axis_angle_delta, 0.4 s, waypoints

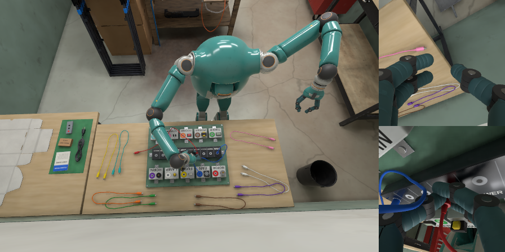R 521 -185 882, -31 45 -84, -54 -81 -23, 0, tips 0 -4 142, 12 -3 143, -12 16 147. L 330 415 1057, 34 -2 -94, 50 85 16, 20, tips 0 19 145, 12 -18 147, -12 -18 147. Base. Camera 766 -232 1951, -38 1 -93, 4 100 -1

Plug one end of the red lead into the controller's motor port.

right position: 0.1 0.0 0.0; rotation: 0.22 -0.92 -0.33 0.3; gripper: 0.6; thumb: 0.0 -1.3 0.4; index: 0.0 1.9 0.3; middle: 0.0 0.1 0.0
left position: 0.0 0.0 0.0; gripper: 2.0; thumb: 0.0 0.1 0.0; index: 0.0 0.0 0.0; middle: 0.0 0.0 0.0
